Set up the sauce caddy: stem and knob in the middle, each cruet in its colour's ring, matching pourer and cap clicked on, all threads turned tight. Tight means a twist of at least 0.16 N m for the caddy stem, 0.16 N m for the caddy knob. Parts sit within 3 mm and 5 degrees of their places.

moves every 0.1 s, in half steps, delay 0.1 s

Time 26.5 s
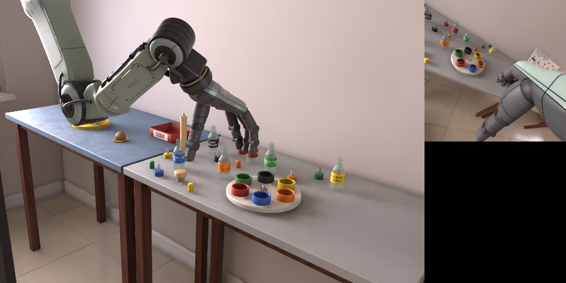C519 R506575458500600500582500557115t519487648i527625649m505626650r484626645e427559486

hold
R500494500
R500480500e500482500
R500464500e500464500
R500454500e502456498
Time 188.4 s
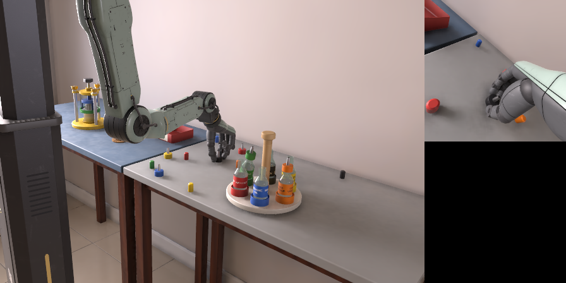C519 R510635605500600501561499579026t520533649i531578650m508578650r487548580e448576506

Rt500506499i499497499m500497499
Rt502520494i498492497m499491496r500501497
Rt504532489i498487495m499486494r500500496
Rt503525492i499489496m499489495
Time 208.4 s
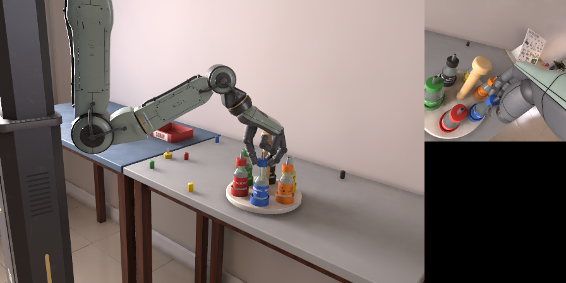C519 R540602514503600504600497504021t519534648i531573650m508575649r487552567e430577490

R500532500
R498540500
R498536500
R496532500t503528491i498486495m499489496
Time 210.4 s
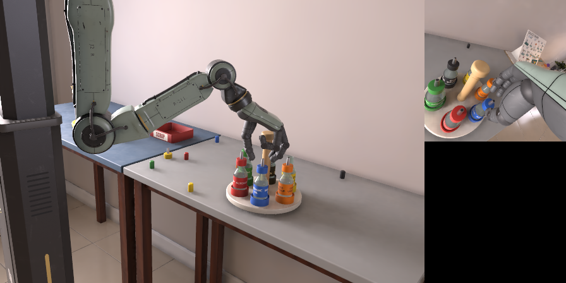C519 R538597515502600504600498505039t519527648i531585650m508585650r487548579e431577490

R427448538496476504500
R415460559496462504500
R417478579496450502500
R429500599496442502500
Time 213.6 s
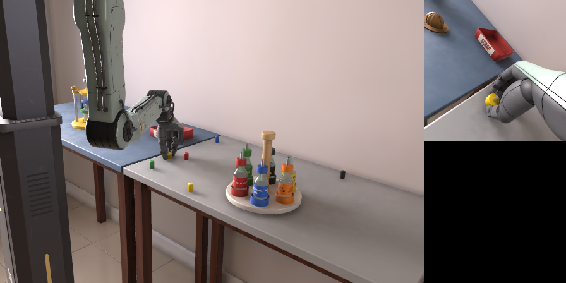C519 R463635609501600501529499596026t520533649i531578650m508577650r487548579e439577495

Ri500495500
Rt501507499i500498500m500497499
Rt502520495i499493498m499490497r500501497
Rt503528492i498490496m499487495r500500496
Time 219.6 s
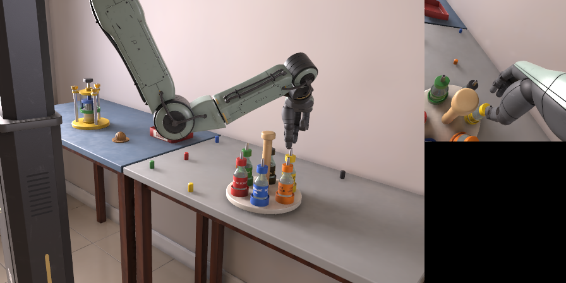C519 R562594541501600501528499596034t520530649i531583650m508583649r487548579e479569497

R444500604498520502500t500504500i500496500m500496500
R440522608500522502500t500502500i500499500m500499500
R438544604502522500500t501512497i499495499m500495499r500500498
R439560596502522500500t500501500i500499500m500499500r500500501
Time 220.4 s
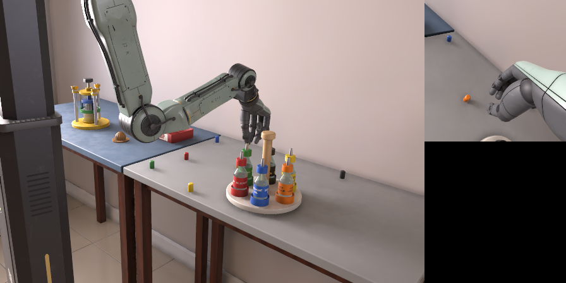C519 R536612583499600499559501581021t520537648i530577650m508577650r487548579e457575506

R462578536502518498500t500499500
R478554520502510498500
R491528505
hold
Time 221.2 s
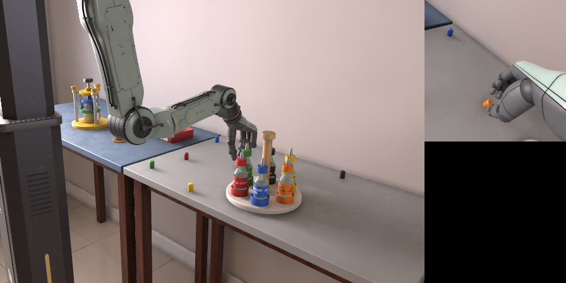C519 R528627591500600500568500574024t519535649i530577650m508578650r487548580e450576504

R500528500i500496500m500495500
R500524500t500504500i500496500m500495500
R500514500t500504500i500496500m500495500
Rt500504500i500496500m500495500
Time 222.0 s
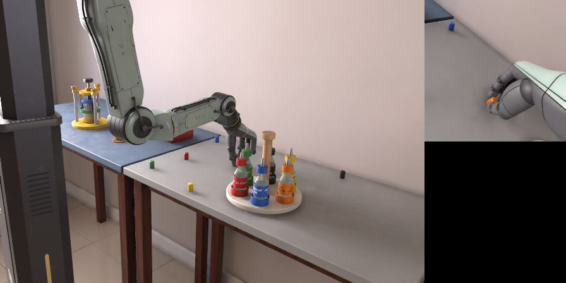C519 R528633591500600500567500574010t519539649i531567650m508570650r487548580e450576504

Rt502520494i499495497m499491496r500500496
hold
R500498500t501518494i498492497m499491496r500500496
R500486498i498491497m500490496r500500497
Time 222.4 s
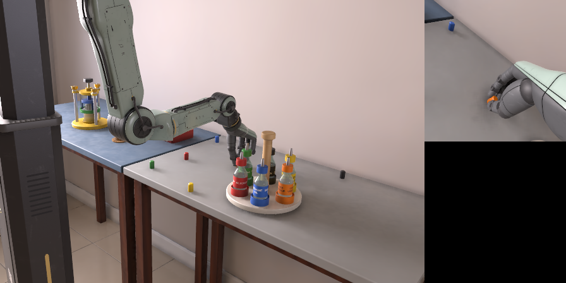C519 R528633591500600500567500574005t520544648i531568650m508569650r487548576e450576504

R505468494502502500500t501517494r500500497
R516452480502504500500t501518493r500501497
R530440463502508498500
R544426447504510496500t501519493i498491496m499489494r500501497
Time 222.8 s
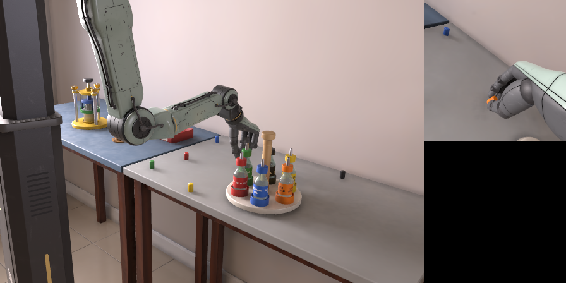C519 R531625588501600501569499572005t521544648i531567650m509569650r487549572e450576504

R554418434505512494500t501521492i498489496m499488494r500501497
R559416426502514496500t501524491i497488495m499487493r500501497
R563418424500514500500r500501498
R565422423500512500500r500501498
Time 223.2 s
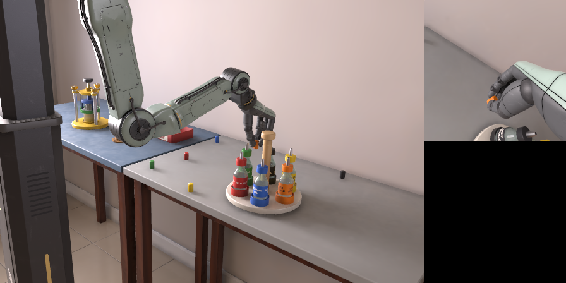C519 R543607573504600505576494565004t521544648i531567649m509568650r487550569e451576501

R566428417498510500500
R562440408498510502500
R559450400498514500500
R544468390498520500500
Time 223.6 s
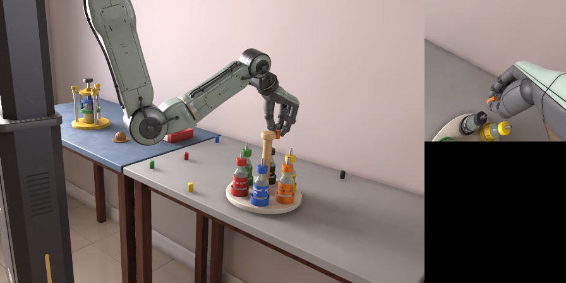C519 R557592554504600504581494559005t520544648i530567649m509568650r487551567e460575501

R525486384498528500500
R499502383498538500500
R480512389498544500500
R477518417498538500500
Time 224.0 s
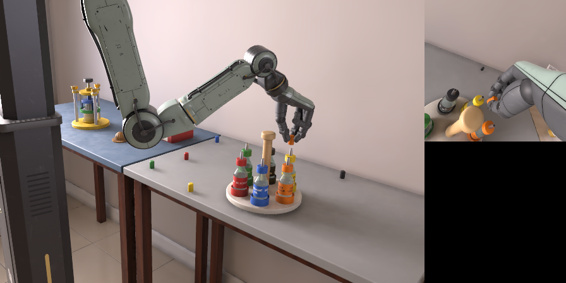C519 R560590528505600503593494537005t520544648i530567649m509568650r487551567e459575496

R483520450498526500500
R492514479498512502500
R498506496498504502500
hold
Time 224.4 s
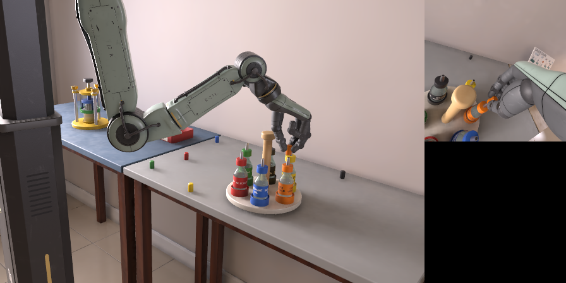C519 R557593518505600502597495522005t520544648i530567649m509568650r487551567e451577494

hold
R498506500496500500500
R500516500494500499500
R500526502
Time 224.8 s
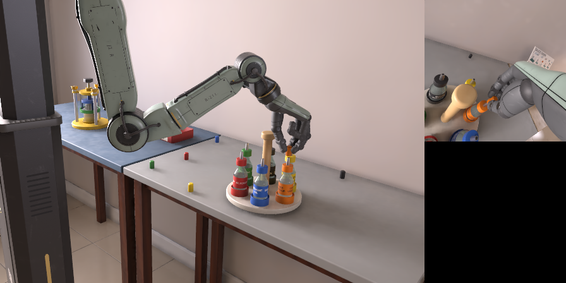C519 R557594518505600500597495522005t520544648i530567649m509568650r487551567e451577494

R500534502
R500538500t500523491i498489496
R500538500
R500534500
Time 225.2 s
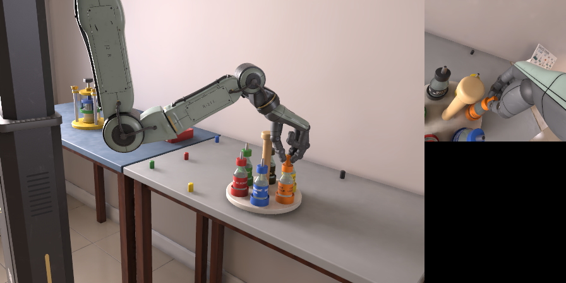C519 R558601519506600499597495522004t520544648i531567649m509568649r487551567e448577494

R496542500
R498544500t503525490m499488495
R498536500
R496522500
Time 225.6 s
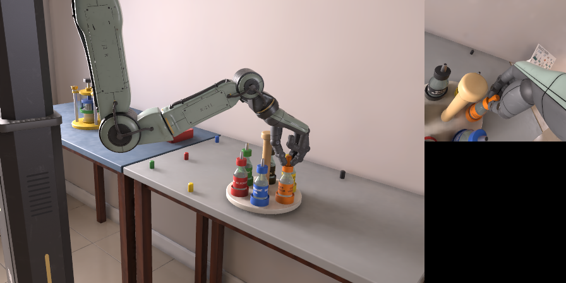C519 R558603519508600500597493522004t519544648i531567649m509567648r487551567e446577493

R496508500
R498494502
R498482502
R498480500
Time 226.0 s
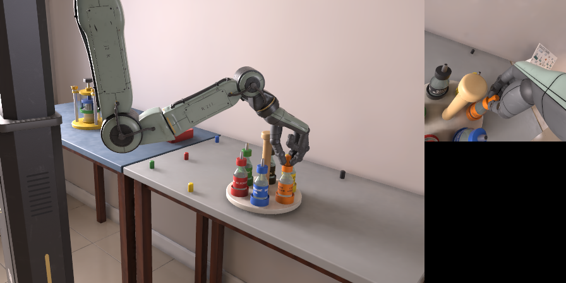C519 R558602519505600499597495522004t519544648i531567650m509568649r487551567e447577493

hold
hold
hold
R502510500t502519493i498491496m499491496
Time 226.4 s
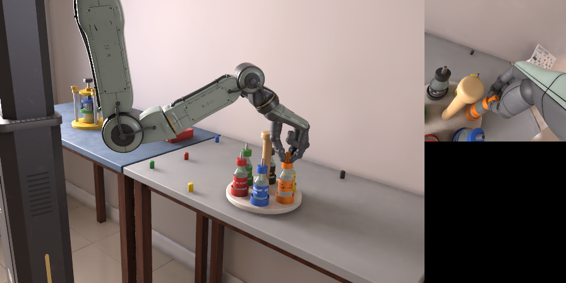C519 R557600519506600499597495522004t519544648i531567650m509567649r487551567e448577494

R500516500t501506498i499497499m500497499
R498512500t500499500i500501500m500501500
hold
Ri500501500m500501500
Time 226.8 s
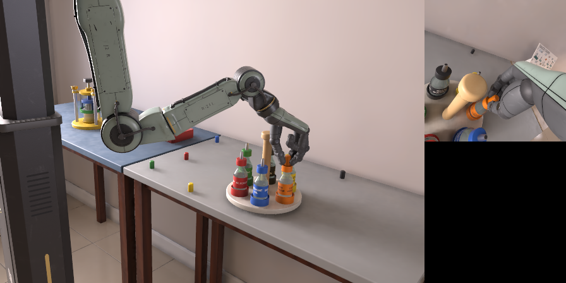C519 R557602519505600499597495522008t520542648i531569650m509568649r487551567e447577493

Rt500500499i500501500m500501500
Rt500498500i500503500m500504500
Rt500493500i500508500m500508500r500499504
Ri499508500m500509501r500499506
Ri499504500m500505501r500499507
R500492500t500499500m500501500r500499507
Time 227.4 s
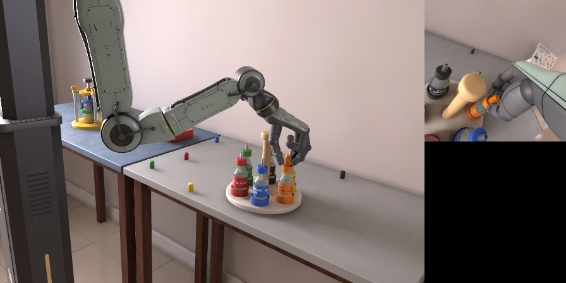C519 R557602519505600499597495522021t519536648i531577650m508576649r487550571e447577493

R500472500i500499500m500499500r500499506
R494458499500498500500r500499504
R483460494500488502500r500499502
R459464485500474504500i500501500m500501500
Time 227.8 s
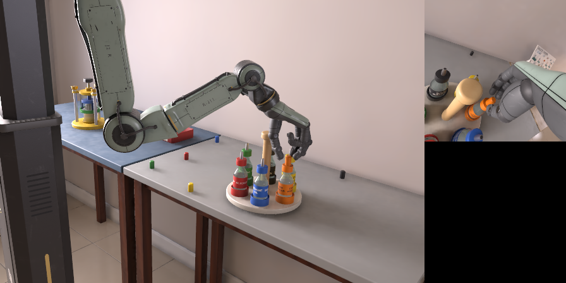C519 R557597519506600499597495523023t519535648i530577650m508577650r487549578e448577494

R426464478499454506500r500500501
R398470481499438506500
R382484495499430506500t500499500
R376502514499428506500
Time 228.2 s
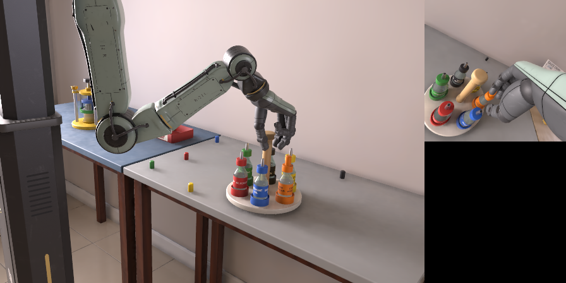C519 R542589515503600500585498552024t519535648i531578650m508578650r487549580e443577492

R380524531499428506500
R389546542500428504500
R402562548500428504500
R412574551500426504500
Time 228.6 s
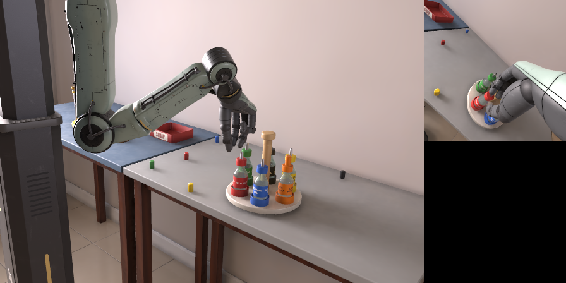C519 R516594520502600499545500589025t519534648i531578650m508578650r487549580e430577492

R422582550502426504500
R430584547502428502500
R435588545502428502500
R443586542502436502500
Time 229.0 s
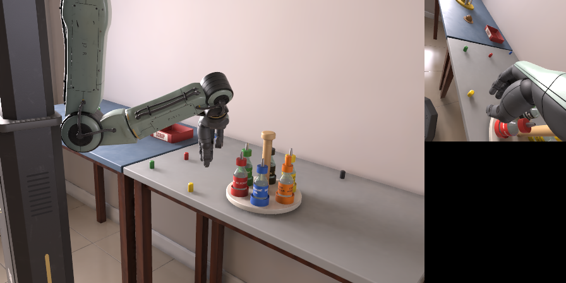C519 R500609530501600499498501600025t519534648i531578650m508578650r487549580e424576490

R458572532502450502500
R474550519502468502500
R489524509502486500500
hold
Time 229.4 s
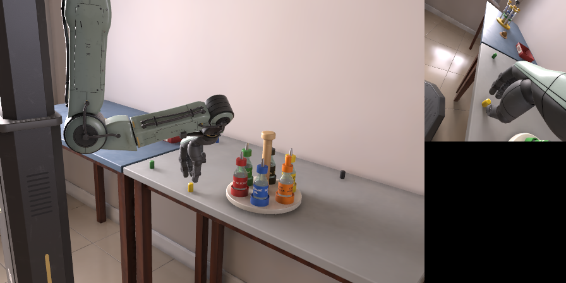C519 R489626538500600500454500589025t519534648i531578650m508578650r487549580e426577488

R498500500500500500500
hold
R500506502t500502500i500497500m500497500
R500518502500500502500t500504500i500495500m500495500
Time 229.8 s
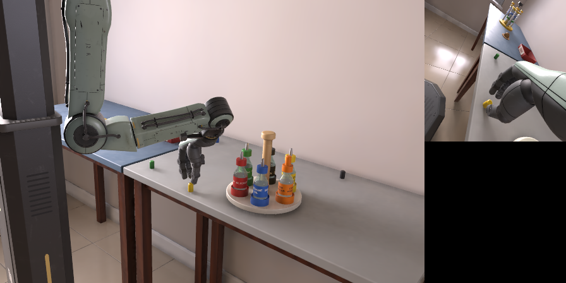C519 R488627538500600500453500588025t519534648i531578650m508578650r487549580e425577488

R500526500i500495500m500495500
R500528500t500503500i500495500m500495500
R500522500t500503500i500495500m500495500
Rt500503500i500495500m500495500
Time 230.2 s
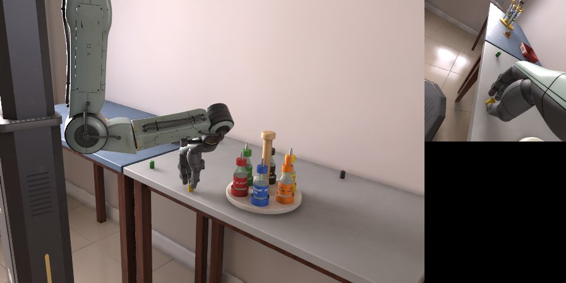C519 R488632538499600500453500588015t520538648i531572650m508572650r487549580e426577488

Rt500503501i500495500m500495500
Rt500499500i500494500m500499500
Rt500501500i500498500m500499500
Rt501510497i499497498m499495498r500500499
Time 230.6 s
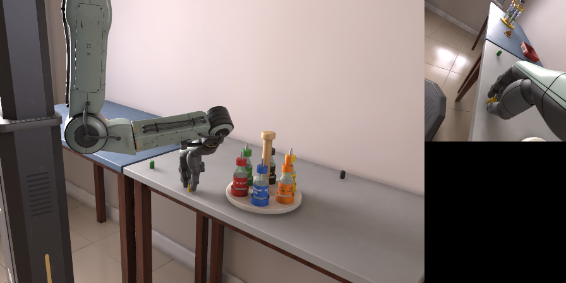C519 R488633538500600500453500588009t520539649i531567651m509568650r487549580e426577488

Rt502519494i498494497m499491496r500500496
Rt502520493i498492496m499491495
Ri498490497m499491496r500500496
R500494500t501518494i498490496r500500497
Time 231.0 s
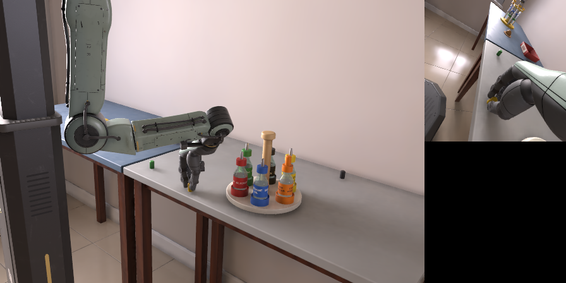C519 R488633538500600500453500588005t520542648i530566650m508567650r487549577e426577488

R502480500500502500500t501519494m500490496r500500497
R510460503502508500500i498489496m500490495r500500497
R527438511504522502500t502520493r500501497
R546422519504534502500r500501497
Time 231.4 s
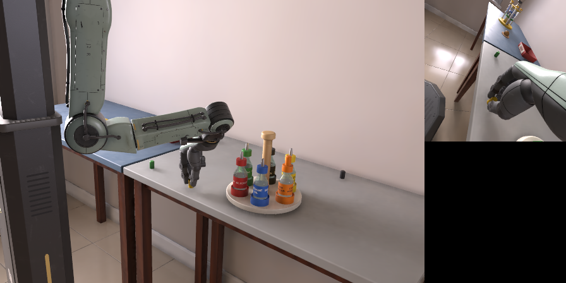C519 R489629539500600501455499590005t520542648i531566650m508567650r487549573e426577488

R566412525506538503500t502523491i497488495m499488494r500501497
R577410529506536501500t502525491r500501497
R587416530504530500500
R595422531502520500500r500502499
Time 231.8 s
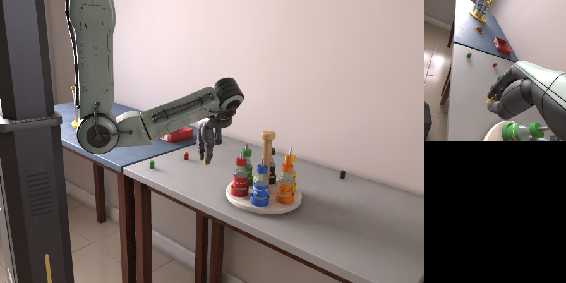C519 R502610544499600504481495598004t520543648i531566650m508566650r487550569e434577491

R602432527500510500500
R606442524500504500500
R613450517
R616458505500504498500
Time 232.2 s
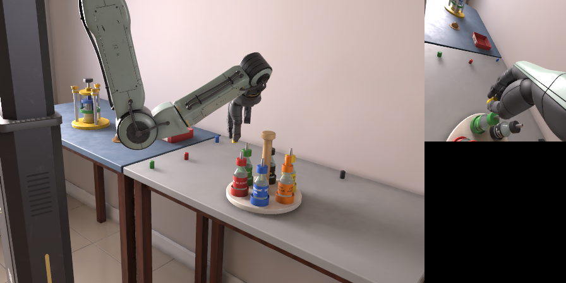C519 R525594550498600505491495599004t520543648i531566650m508567650r487552568e458575497

R616472489500512498500
R608488470500522498500
R598506447500536498500
R581520439500542498500
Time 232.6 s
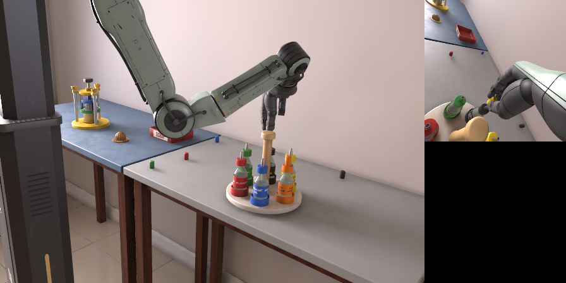C519 R550588548499600505500495600004t520543648i531566650m508567650r487552568e480568500

R552526447500534498500
R526524465498522498500
R508516485498512498500
hold
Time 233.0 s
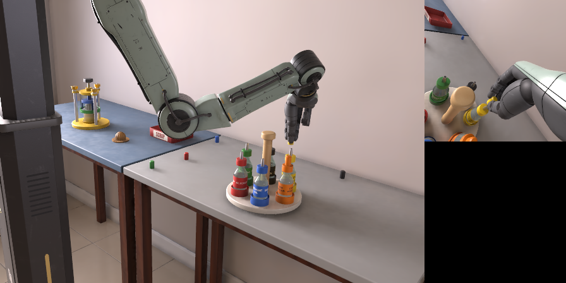C519 R563592537500600506524495597004t520543648i531566650m508567650r487552568e481568496

hold
hold
R500508500502498498500
R500516500
